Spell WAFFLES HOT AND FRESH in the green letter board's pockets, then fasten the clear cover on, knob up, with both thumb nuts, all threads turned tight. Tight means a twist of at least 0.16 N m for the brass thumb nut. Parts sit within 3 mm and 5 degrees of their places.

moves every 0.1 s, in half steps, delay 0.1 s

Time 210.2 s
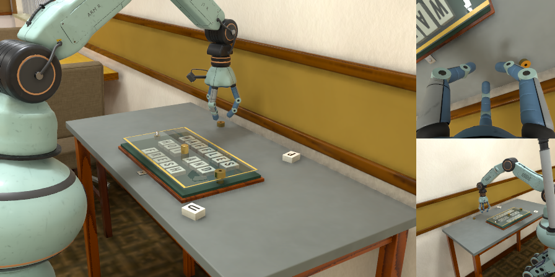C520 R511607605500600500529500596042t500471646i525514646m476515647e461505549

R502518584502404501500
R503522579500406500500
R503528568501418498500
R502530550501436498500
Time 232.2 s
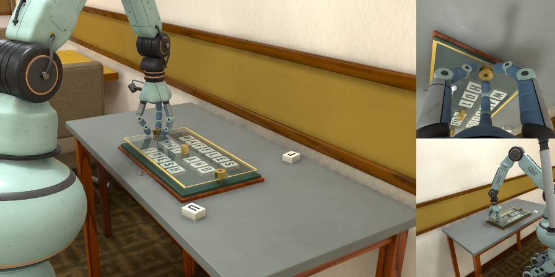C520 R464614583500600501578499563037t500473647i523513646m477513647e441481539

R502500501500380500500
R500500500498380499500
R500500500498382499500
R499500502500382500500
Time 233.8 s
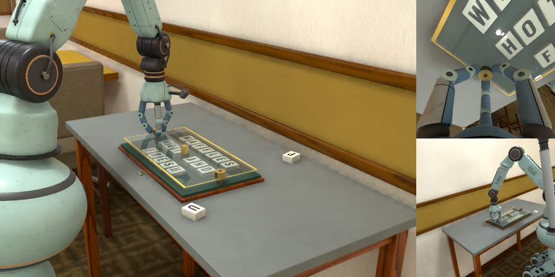C520 R464614583501600501418501442024t500481648i517510647m483510647e441481539

R500500500500620500500t500504498i496498498m504497498
R500500500500618500500t500508496i491496495m509494495
R502500501500620500500t500512495i488494493m513491493
R500500500500622500500i487494493
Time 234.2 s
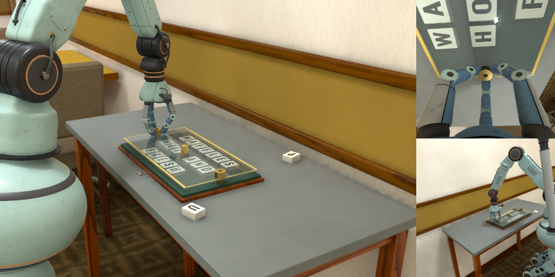C520 R464614583501600500403501526021t500482647i516509647m484510647e441481540

R500500500502620501500t500510496
R500498500502618501500
R500498500500620500500m511490494
R500500500500620500500i487495494
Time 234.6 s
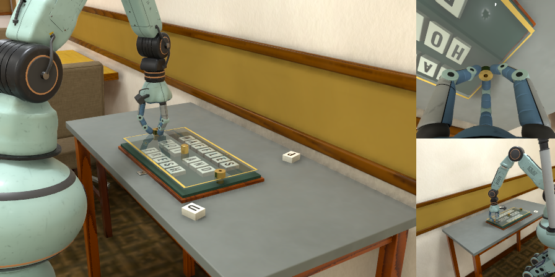C520 R464615583500600501460499591020t500482647i516508646m485510647e441481540

R502498501500620500500
R502498501502620501500
R500500500502620501500
R500498500500622500500
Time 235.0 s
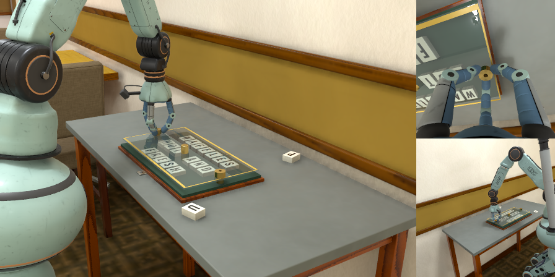C520 R464615583501600501546499589020t500482647i516509646m485510647e441481540

R500498500500620500500
R501498498500620500500
R501498498500618500500
R500498500501620498500
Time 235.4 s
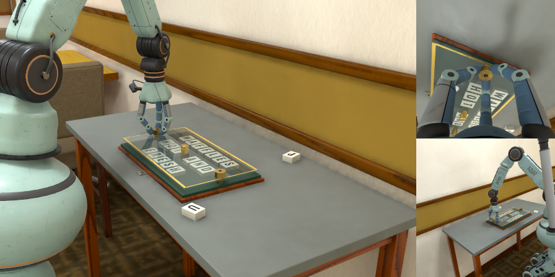C520 R464615583501600500598499520020t500482647i516509647m485510647e441481540

R500498500501622498500
R501498498502618501500
R501498498502620501500
R500498500500620500500
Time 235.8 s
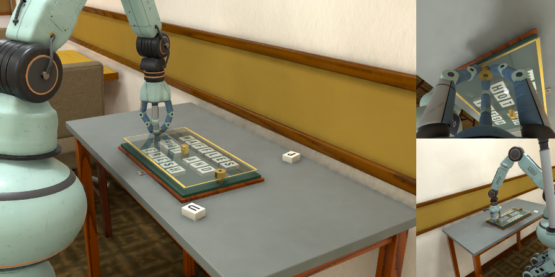C520 R464615583501600501577500436020t500482647i516508646m484509647e441481540

R500498500500618500500t500508497i490497496m508493496
R500498500500618500500t500503499i497499499m503497499
R500498500500612500500t500499500i501500500m499500500
R500500500500570500500t500497500i503501500m498501500
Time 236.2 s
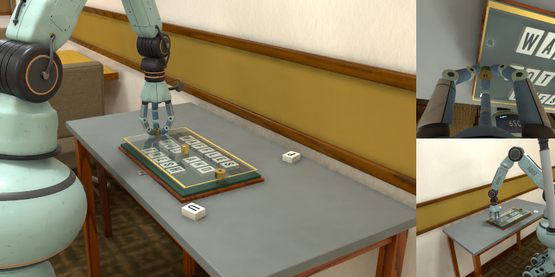C520 R464614583500600500499500400022t500481647i517509647m484510648e441481540

Rt500495499i504502499m496502499
Rt500492499i506504499m493503499
Rt500495500i504503500m495502500
Rm497501500
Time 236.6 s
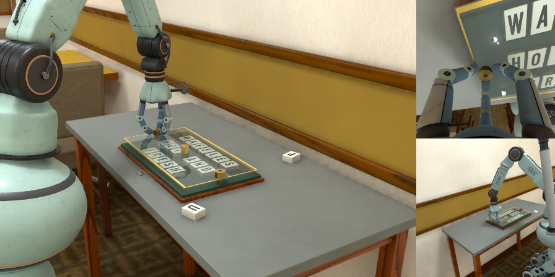C520 R464614583500600500478501402034t500474646i522511646m479513647e441481540

R498500499500492500500
R498500499500452500500i500501500
R500500500500406500500
R500500500500384500500
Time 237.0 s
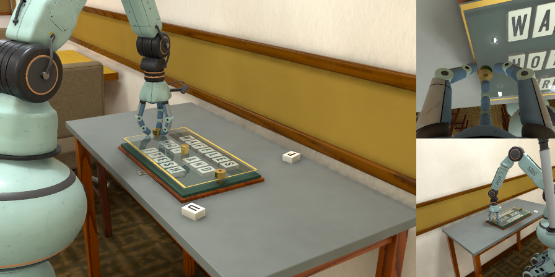C520 R464614583500600500503500400037t500473647i523513646m477513647e441481540

R500500500500380500500
R500500500500382500500
R500500500500382500500
R500500500500380500500
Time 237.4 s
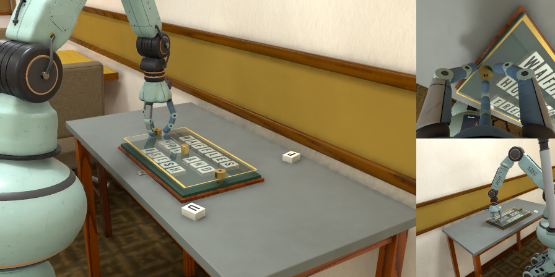C520 R464614583501600501572500430037t500473647i522513646m477513647e441481540

R500500500500382500500
R501500498500380500500
R501500498500380500500
R500500500500382500500
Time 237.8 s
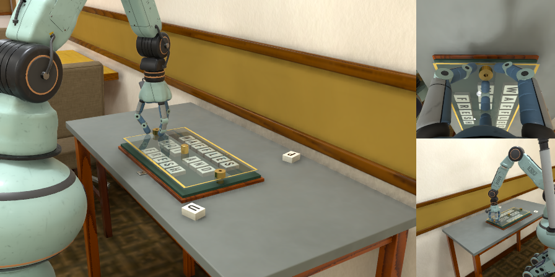C520 R464615583501600501597499524037t500473647i522513646m477513647e441481539

R500500500500382500500
R502500501500382500500
R502500501500382500500
R500500500500382500500
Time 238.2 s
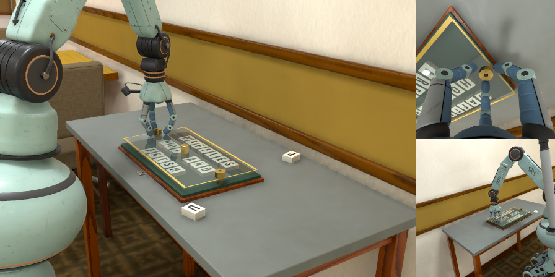C520 R464614583500600501543499590037t500473647i522513646m477513647e441481539

R500500500498380499500
R500500500498382499500
R499500502500380500500
R499500502500382500500
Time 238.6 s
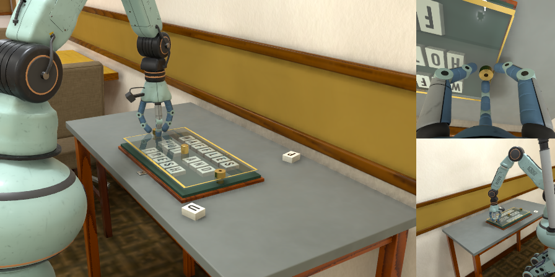C520 R464614583500600500457500590037t500473647i522513646m477513647e441481540

R500500500500380500500
R500500500500382500500
R500500500500380500500
R500500500500380500500
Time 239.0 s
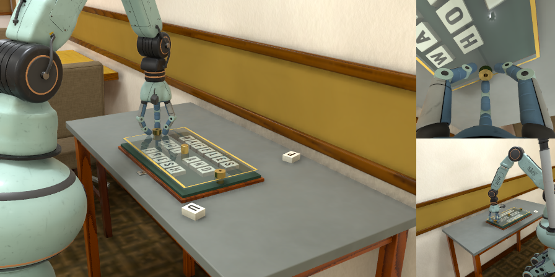C520 R464614583500600501406500534037t500473647i522513646m477513647e441481540

R498500499500382500500t500506500i496498500m505497500
R498500499500382500500
R500500500500396500500t500506500i496498500m505497500
R500500500500480500500t500506500i496497500m505497500
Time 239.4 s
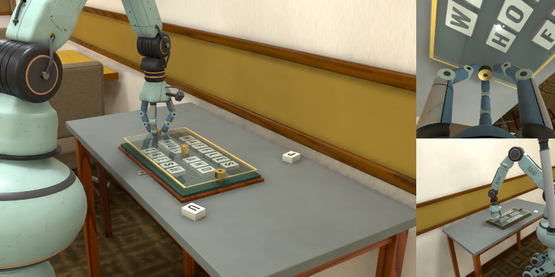C520 R464614583500600500420500440028t500479647i519512646m481511647e441481540

R500500500501568498500t500506500i496497500m505497500
R500500500500612500500t500501499i496497500m503499499
R500500500500618500500t500504498i497498499m504497498
R501500498500620500500t500508496i493496496m508495496
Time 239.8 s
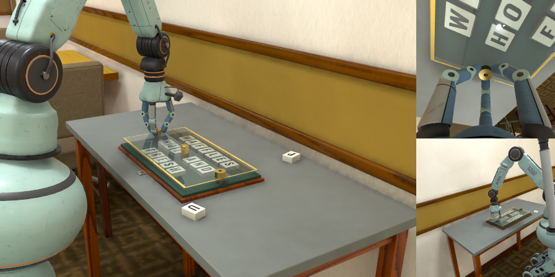C520 R464614583500600500401500483023t500480648i517510647m484510647e441481540

R500500500500620500500t500512495i488494493m512492493
R500500500500620500500
R500498500500618500500
R500498500502618501500
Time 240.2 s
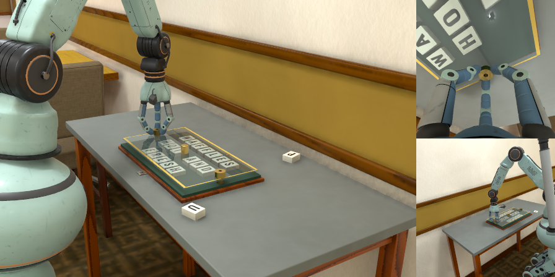C520 R464615583501600500425500566021t500482647i516509646m484509647e441481540

R500498500502622501500
R500498500500620500500
R500498500500618500500
R500498500500618500500
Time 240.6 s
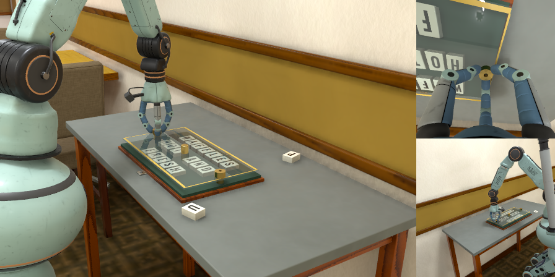C520 R464615583501600501504499600021t500482647i516510646m484509647e441481540

R500498500500620500500
R500498500502620501500
R500498500503620499500
R500498500500620500500
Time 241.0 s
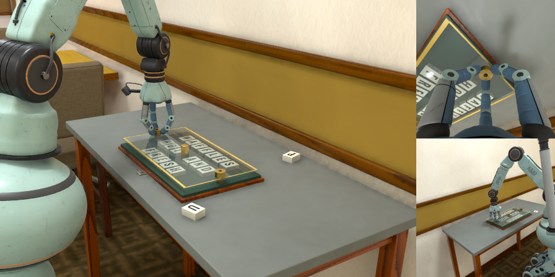C520 R464615583500600501573499568021t500482647i516510646m484509647e441481540

R500498500500620500500
R500498500500620500500
R500498500500620500500
R500498500500620500500
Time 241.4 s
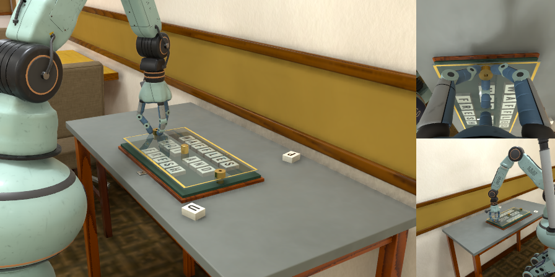C520 R464615583501600500597499475021t500482647i516509646m484509646e441481540

R500498500501618498500
R500498500501620498500m511491494
R500498500500622500500t500508497i492495496m508493496
R501498498500618500500t500503499i497498499m503498499
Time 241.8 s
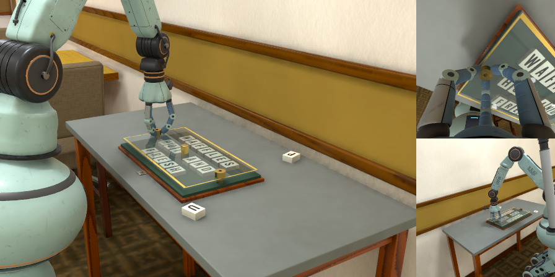C520 R464615583501600500541500409021t500482647i516510646m484509647e441481540

R500498500500610500500t500499500i501500500m499501500
R500498500500570500500t500497500i503502500m498502500
R500498500500524500500t500495499i504503499m496502499
Rt500492499i506504500m494503499
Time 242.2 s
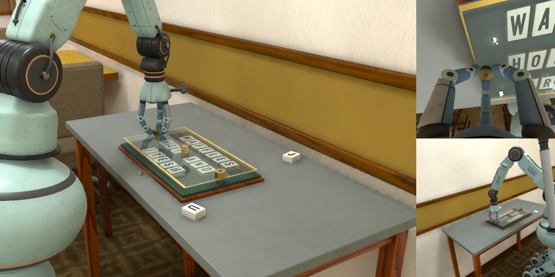C520 R464614583501600500478500402026t500479647i519511646m482511647e441481540

Rt500495500i504502501m495502500
R500502500500492500500t500498500
R501502498500450500500
R501500498500406500500
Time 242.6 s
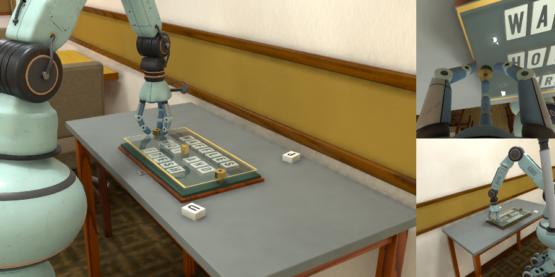C520 R464614583501600500485500401037t500473647i523513647m477513647e441481540

R500500500500386500500
R498500499500380500500
R500500500500378500500
R500500500500380500500
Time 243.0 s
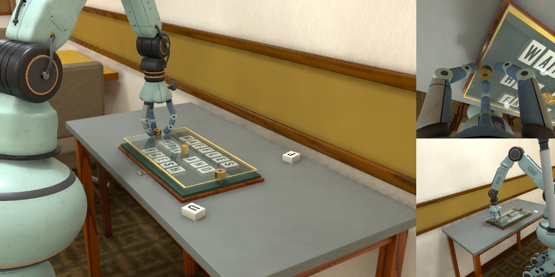C520 R464614583501600500564500423037t500473647i523513647m477513647e441481540

R500500500500380500500
R500500500500380500500
R500500500500380500500
R500500500500380500500
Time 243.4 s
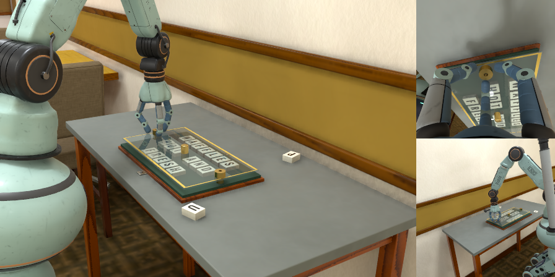C520 R464614583501600501600499501037t500473647i523513647m477513647e441481539

R500500500500380500500
R502500501500380500500
R502500501498380499500
R500500500498380499500
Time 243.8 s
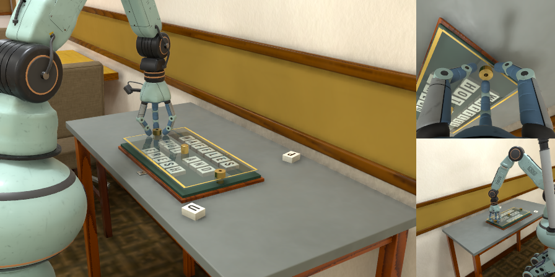C520 R464614583501600501562499579037t500473647i523513647m477513647e441481539

R500500500500380500500
R500500500500380500500
R500500500500380500500
R500500500498378499500
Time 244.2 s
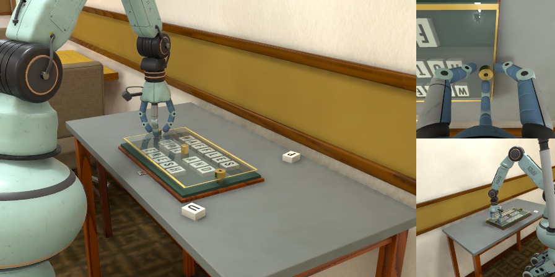C520 R464614583500600501477499597037t500473647i523513647m477513647e441481539

R500500500498382499500
R500500500500382500500
R500500500500382500500
R500500500500380500500
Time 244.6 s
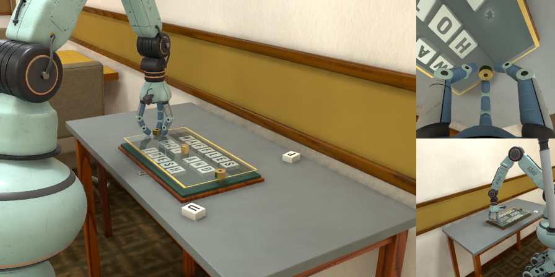C520 R464614583500600501410500544037t500473647i523513647m477513647e441481539

R499500502500378500500
R500500500498380499500t500505500i495497500m504497500
R498500499498382499500
R498500499500398500500t500505500i494497500m505497500
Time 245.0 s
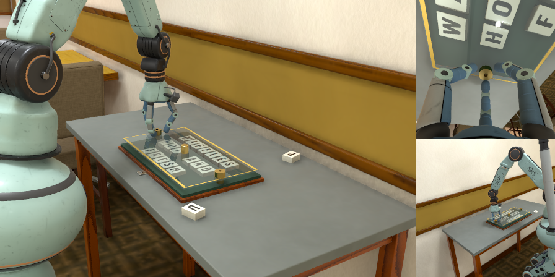C520 R464614583501600500410501457032t500476647i521512647m479512647e441481540

R500500500500478500500t500505500i494497500m505498500
R502500501500570500500t500505500i494497500m505498500
R500500500500612500500t500503500i497498499m505497500
R500500500502620501500t500502499i494498497m503497498
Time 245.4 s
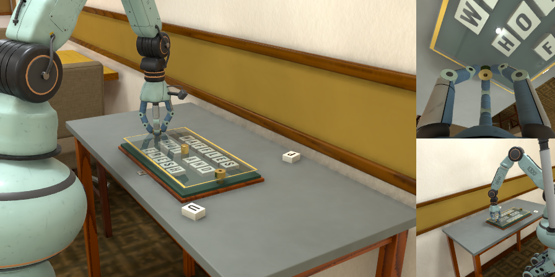C520 R464614583501600500408501460023t500481647i517509648m483510647e441481540

R500502500502620501500t500506497i490495495m508494495
R500502500500620500500t500510495i486493492m511492493
R500500500500618500500i486494493
R500500500500620500500
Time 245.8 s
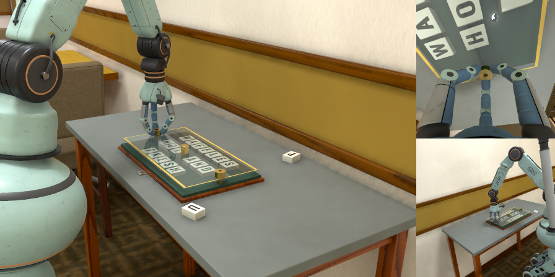C520 R464615583500600501412500547020t500482646i516508647m484510646e441481540

R500500500500620500500
R500500500500622500500t500505498i490497496m507494496
R500500500500622500500i489498496m506492497
R500500500500618500500t500507497i486500495m505490496
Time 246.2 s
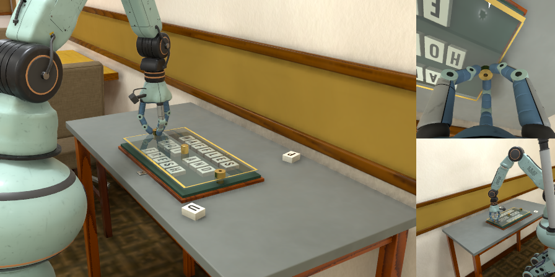C520 R464615583501600501481500598021t500482646i518505647m487513646e441481540

R503500499502620501500t500508497i484502495m505486495
R503500499502622501500t500509496i483504494m505483494
R503500499500622500500i483506494m505482494
R503500499500620500500
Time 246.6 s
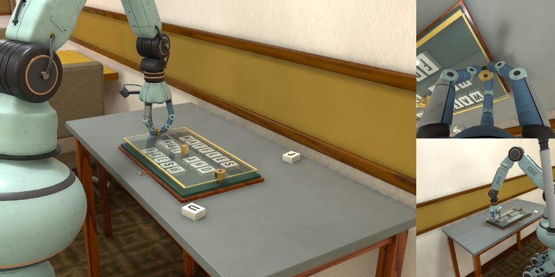C520 R464615583500600501556499583020t500482646i517501646m488515646e441481540

R503498499500620500500t501508496i484509495
R502498497500622500500
R501498494500622500500
R501500494500614500500
